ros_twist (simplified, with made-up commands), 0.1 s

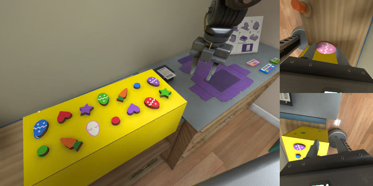R 437 -365 349, 0 0 -100, -81 -59 0, 50. L 414 381 265, 1 0 -100, 100 -3 1, 61. Base. Head -18 47. Camera 126 -25 671, 65 -21 -73, -31 -95 0

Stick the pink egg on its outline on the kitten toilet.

right_twist: {linear: {x: 0.000, y: 0.000, z: 0.000}, angular: {x: 0.00, y: 0.00, z: 0.00}}
right_gripper: {position: 0.050}
left_twist: {linear: {x: -0.012, y: -0.213, z: 0.118}, angular: {x: 0.02, y: 0.00, z: -1.86}}
left_gripper: {position: 0.057}
cmd_vel: {linear: {x: 0.000, y: 0.000}, angular: {z: 0.00}}
head: {pan: 0.00, tilt: 0.00}
